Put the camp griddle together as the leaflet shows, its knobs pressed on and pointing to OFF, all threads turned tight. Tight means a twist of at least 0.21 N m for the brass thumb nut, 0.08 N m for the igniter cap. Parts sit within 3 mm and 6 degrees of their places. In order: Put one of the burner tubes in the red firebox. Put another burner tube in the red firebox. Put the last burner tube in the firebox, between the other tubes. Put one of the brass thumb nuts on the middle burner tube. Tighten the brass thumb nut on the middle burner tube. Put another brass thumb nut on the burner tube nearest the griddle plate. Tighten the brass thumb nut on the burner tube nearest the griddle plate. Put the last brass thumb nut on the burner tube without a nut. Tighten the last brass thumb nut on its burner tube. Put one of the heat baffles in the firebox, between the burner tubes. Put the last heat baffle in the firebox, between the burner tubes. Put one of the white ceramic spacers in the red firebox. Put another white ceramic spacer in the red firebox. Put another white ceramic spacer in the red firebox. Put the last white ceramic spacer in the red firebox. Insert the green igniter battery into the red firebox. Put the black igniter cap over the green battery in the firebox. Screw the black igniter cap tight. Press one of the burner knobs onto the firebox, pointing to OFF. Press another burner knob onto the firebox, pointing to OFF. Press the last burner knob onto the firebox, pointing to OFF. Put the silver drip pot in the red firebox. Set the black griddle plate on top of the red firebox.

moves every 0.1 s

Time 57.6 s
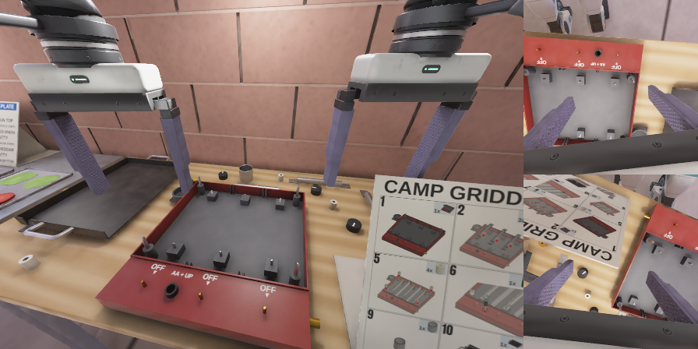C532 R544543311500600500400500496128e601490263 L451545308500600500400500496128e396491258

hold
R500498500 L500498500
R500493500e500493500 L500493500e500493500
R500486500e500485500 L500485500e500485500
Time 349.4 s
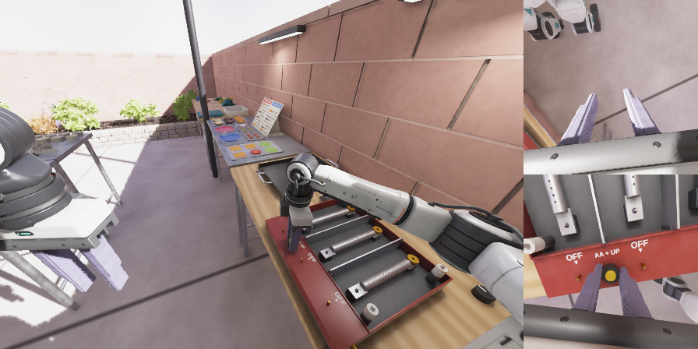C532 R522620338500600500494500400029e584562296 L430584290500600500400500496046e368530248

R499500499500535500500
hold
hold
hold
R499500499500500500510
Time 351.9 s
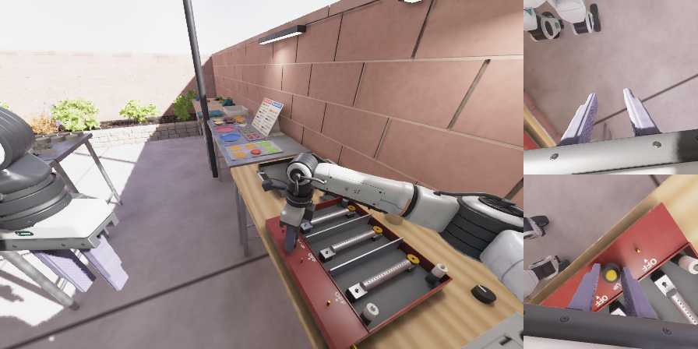C532 R522620337500600500535500594037e586555297 L430584290500600500400500496046e368530248

R500500500500441500500
R500500500500441500500
R499500500500441500500
R500500500500441500500
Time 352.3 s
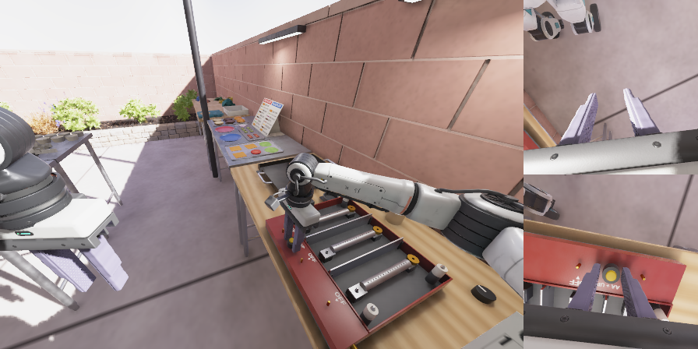C532 R522620337500600500449500586037e586554297 L430584290500600500400500496046e368530248

R500500500500441500500
R500500500500441500500
R500500500500441500500
R500500500500441500500
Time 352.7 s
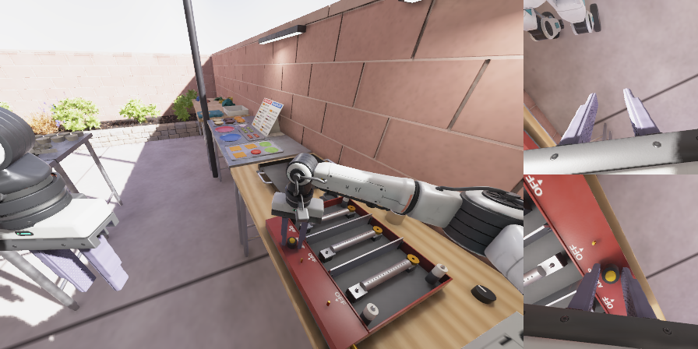C532 R522620337500600500401500514037e586552297 L430584290500600500400500496046e368530248

R500500500500441500500
R500500500500441500500
R500500500500441500500
R500500500500454500485
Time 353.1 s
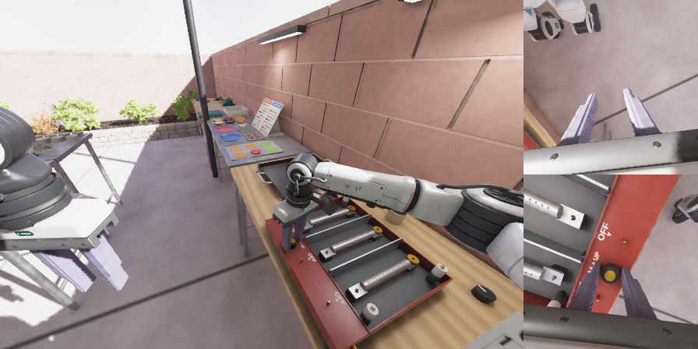C532 R522620337500600500425500433037e586551297 L430584290500600500400500496046e368530248

R500500500500478500500
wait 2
R500500499500500500500
hold
R500500499500513500504
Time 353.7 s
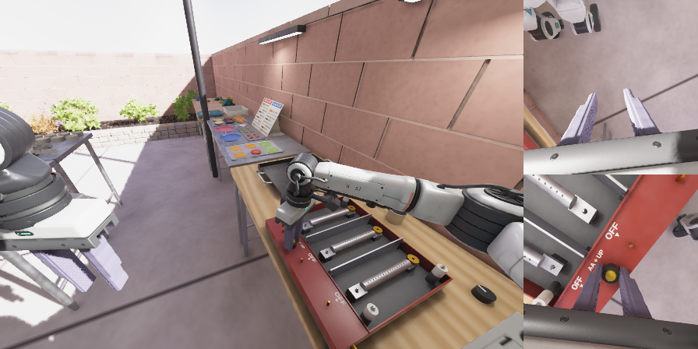C532 R522620338500600500433500426029e586551297 L430584290500600500400500496046e368530248

R500500499500537500500
R500500499500554500500
R500500499500559500500
R500500499500559500500
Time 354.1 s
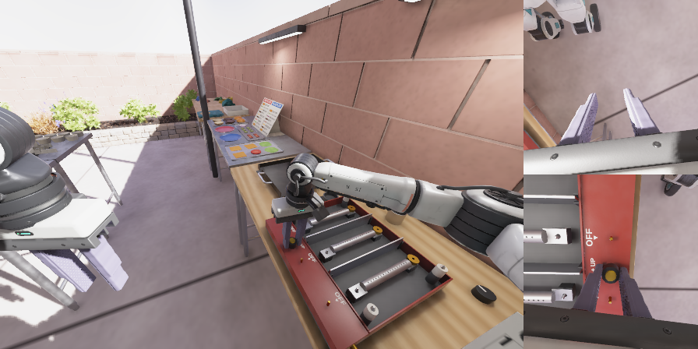C532 R522620337500600500401500486029e586552297 L430584290500600500400500496046e368530248

R500500499500559500500
R500500499499560500500
R500500499499560500500
R500500499500559500500
